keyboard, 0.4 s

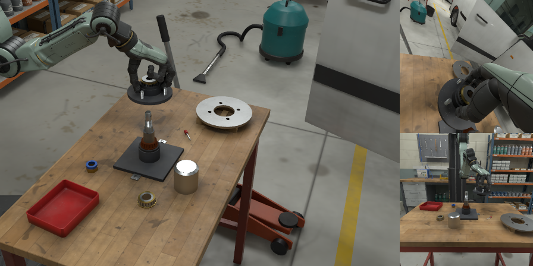R -124 712 1239, -1 100 0, 91 1 41, 57, tips 20 18 149, 32 94 150, 6 94 150, -14 52 67. Base. Camera 898, 2 58 81, 100 -4 0

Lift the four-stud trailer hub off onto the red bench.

> a4 f73 w55 x15
